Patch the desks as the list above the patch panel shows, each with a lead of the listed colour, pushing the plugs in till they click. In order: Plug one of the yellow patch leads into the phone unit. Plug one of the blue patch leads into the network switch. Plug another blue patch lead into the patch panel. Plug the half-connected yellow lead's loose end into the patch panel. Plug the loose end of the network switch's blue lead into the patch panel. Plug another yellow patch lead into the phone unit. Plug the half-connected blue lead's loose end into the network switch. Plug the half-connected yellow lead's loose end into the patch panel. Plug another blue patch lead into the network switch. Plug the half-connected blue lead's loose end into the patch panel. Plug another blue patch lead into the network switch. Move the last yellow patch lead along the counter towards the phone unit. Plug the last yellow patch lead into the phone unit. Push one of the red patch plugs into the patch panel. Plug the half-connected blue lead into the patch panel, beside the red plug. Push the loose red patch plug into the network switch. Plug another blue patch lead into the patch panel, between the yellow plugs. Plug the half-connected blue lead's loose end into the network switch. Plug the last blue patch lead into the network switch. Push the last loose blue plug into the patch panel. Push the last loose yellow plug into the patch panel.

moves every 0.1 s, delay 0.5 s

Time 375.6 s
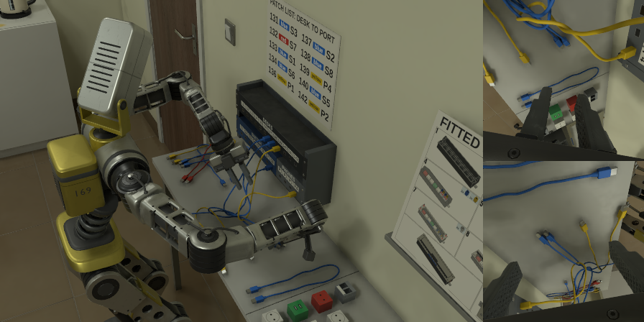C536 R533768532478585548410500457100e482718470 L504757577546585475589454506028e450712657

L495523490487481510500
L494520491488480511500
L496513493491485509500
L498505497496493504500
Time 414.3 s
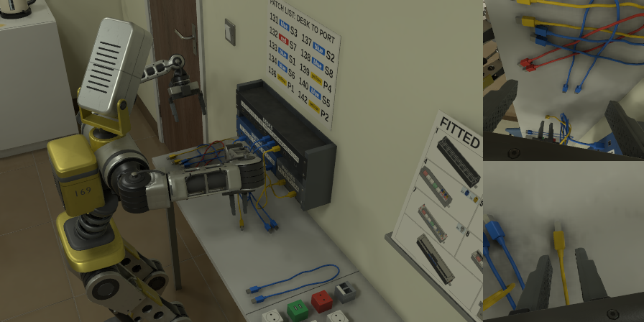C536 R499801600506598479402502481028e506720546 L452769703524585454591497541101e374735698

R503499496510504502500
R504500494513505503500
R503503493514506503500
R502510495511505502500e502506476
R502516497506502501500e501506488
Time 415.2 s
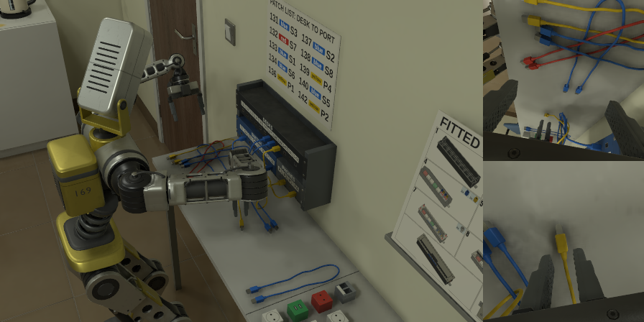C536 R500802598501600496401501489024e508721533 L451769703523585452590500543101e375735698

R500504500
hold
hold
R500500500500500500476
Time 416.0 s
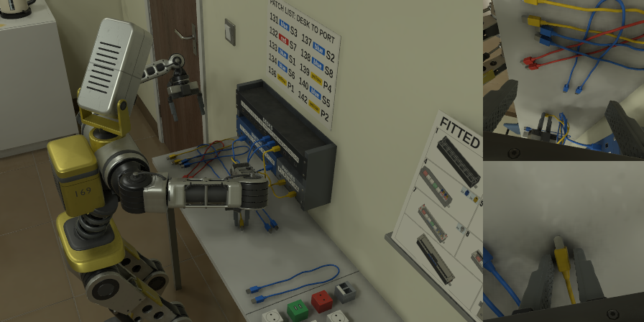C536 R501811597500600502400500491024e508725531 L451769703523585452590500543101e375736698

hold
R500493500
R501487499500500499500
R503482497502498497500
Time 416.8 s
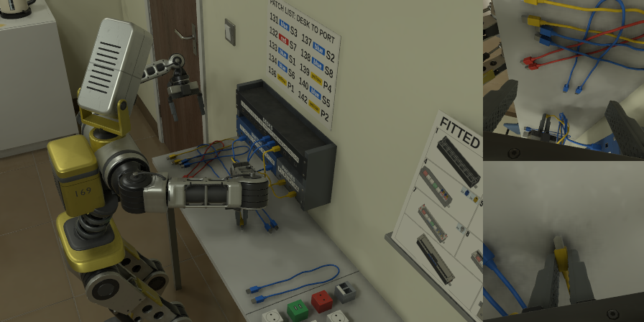C536 R501809597500600502400500491012e508724531 L451769703523585452590500543101e375736698

R516491477514488483500
R516492477516487482500
R515492477516486483500
R515492477516485483500
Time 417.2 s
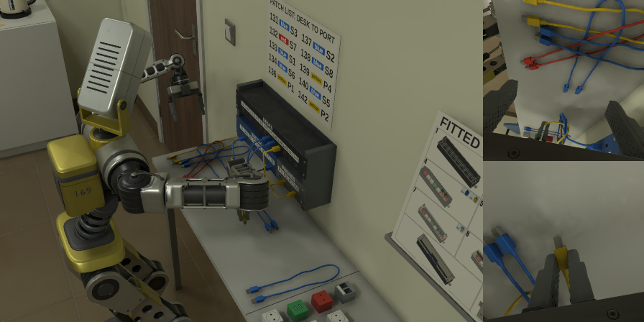C536 R504801593511599511402512485012e508719523 L451769703523585452590500543101e375736698

R515490478516485483500
R514488479516484484500
R513486482517483484500
R512483486517482485500
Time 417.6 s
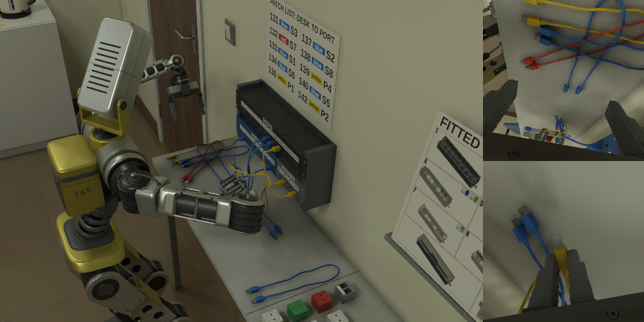C536 R511797583531588535412541474012e504719502 L451769703523585452590500543101e375736698

R511479490516483486500
R508481495512487489500
R505487498507491493500
R504489500505493495500
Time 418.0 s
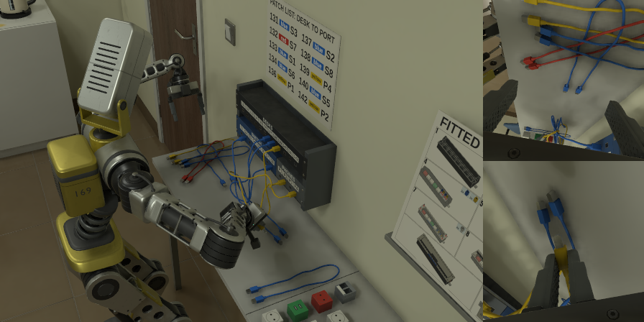C536 R517792573538565566436570469012e486723474 L451769703523585452590500543101e375736698

R504489500506493495500
R504489499506493495500
R505484499507491493500
R507475500511486490500
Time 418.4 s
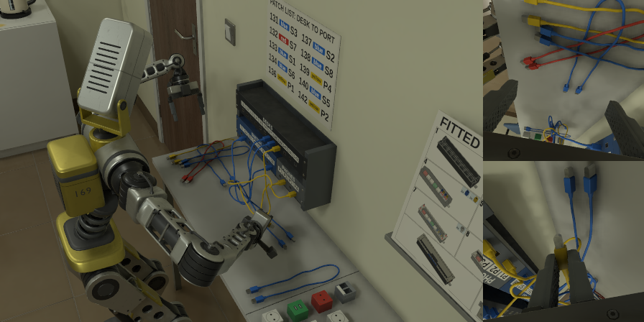C536 R521784571532546583454584471012e478725467 L451769703523585452590500543101e375736698

R509471500515482488500
R509469499516480487500
R509468499514481487500
R508465499512483489500
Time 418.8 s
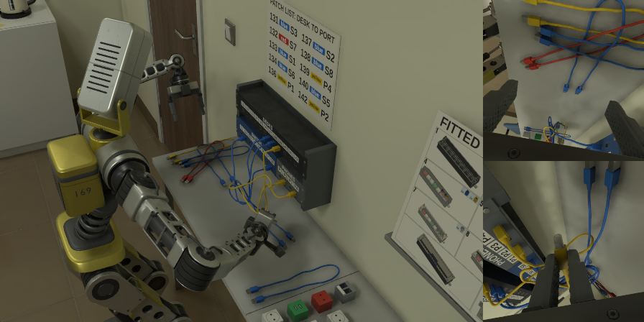C536 R522780570526537589463589474012e476727466 L451769703523585452590500543101e375736698

R508463502510486492500
R507460507507491494500
R505460514504495496500
R502466520
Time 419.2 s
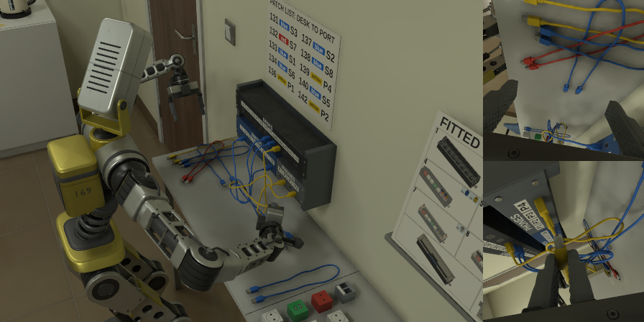C536 R526768570506515599485598486012e478729467 L451769703523585452590500543101e375736698

R500476523501499500500
R498487523
R498496520
R498501516
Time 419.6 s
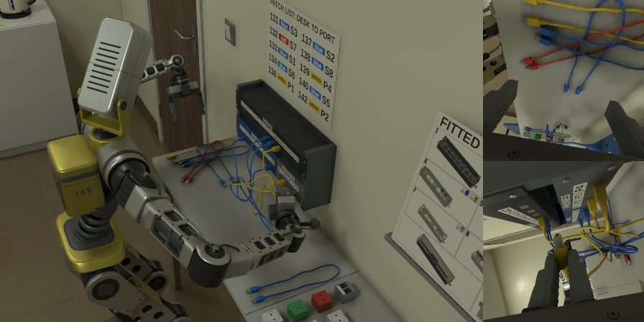C536 R529751572490502599498600498012e482730471 L451769703523585452590500543101e375736698

R499503511
hold
hold
hold
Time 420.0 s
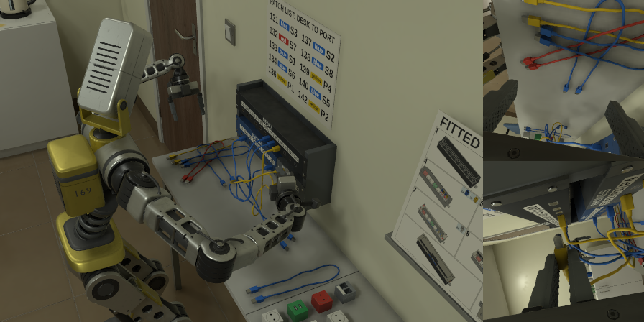C536 R529743582488501599499600499012e486730475 L451769703523585452590500543101e375736698

hold
R504500502
R507499503
R510499505
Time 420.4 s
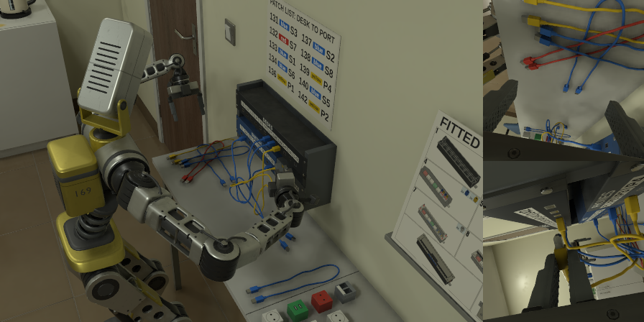C536 R529744586488501599499600499012e488732477 L451769703523585452590500543101e375736698

R511500505500501501500
R511501505
R510500505
R509499504
R507499503
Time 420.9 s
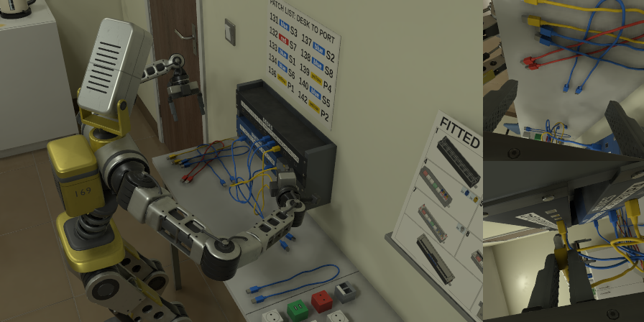C536 R530743586488501599499600499012e489732478 L451769703523585452590500543101e375736698

R505500501
R505500501
hold
hold
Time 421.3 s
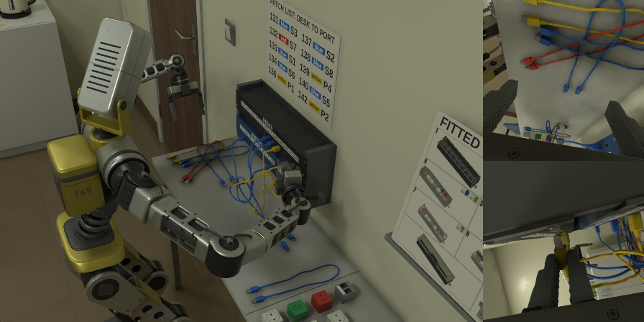C536 R535744589489501599498600499012e492733482 L451769703523585452590500543101e375736698

R504500502
R505500502
R506500502
R507500503
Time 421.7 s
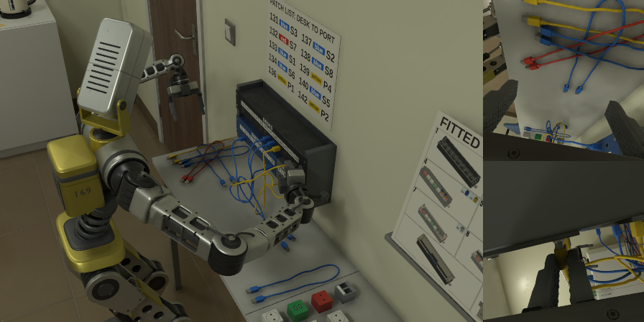C536 R536743589488501599498600499012e493734484 L451769703523585452590500543101e375736698

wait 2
R506500503500505500500
R506500504500507500500
R506500504499508500500
R506500504499508500500
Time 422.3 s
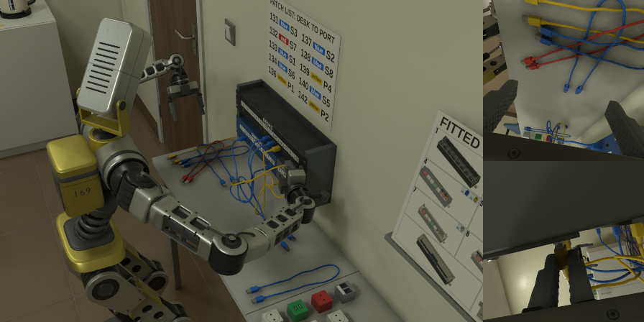C536 R536743589487501599498600499012e493734484 L451768703523585453590500543101e375736698

hold
hold
hold
R507500502500498500500
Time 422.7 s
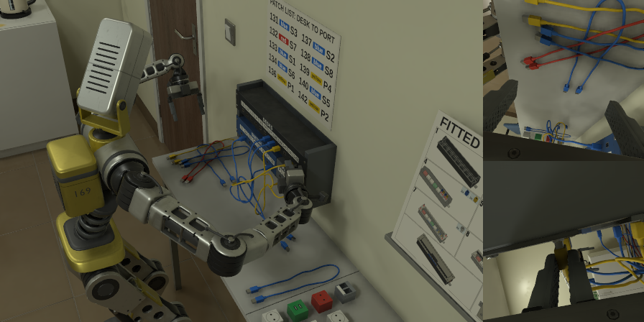C536 R536743590492501600498600499012e493734483 L451768703523585453590500543101e375736698

R507500501500493500500
R507500501500491500500
R507500500500491500500
R506500501500495500500
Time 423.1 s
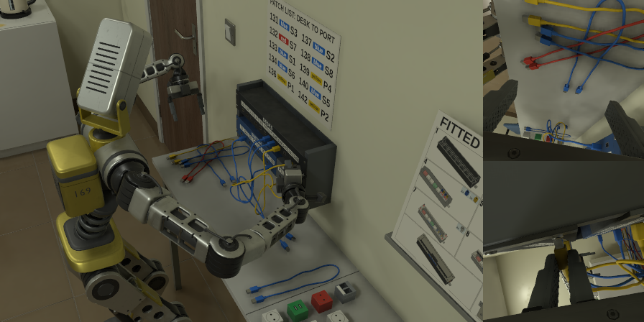C536 R536743590495501600498600499012e492734482 L451768703523585453590500543101e375736698

hold
hold
R507500503
R509500504
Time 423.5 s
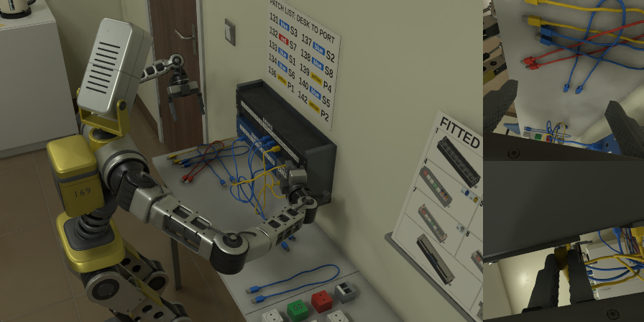C536 R537743589481501598498600499012e495734487 L451769703523585452590500543101e375736698

R511500505
R513500506
R515500507
R516500507
hold
